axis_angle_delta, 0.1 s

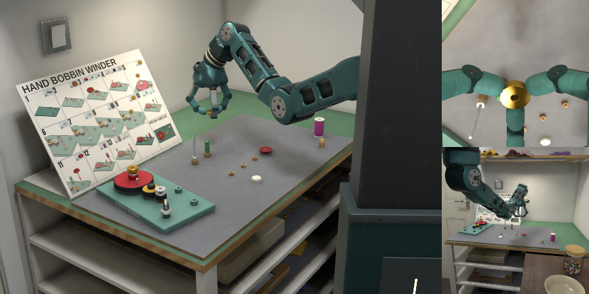R 518 388 106, 0 0 -100, -28 -96 0, 23, tips 0 -20 135, 17 10 135, -17 10 135. Base. Camera -954 266 664, 91 6 -40, 6 -100 -2

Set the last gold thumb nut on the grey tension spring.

position: -4.1 2.6 0.8; rotation: 0.00 0.09 1.00 5.0; gripper: 0.9; thumb: 0.0 0.2 -0.1; index: -0.6 -0.3 -0.4; middle: 0.5 -0.3 -0.3
base: 0.0 0.0 0.0
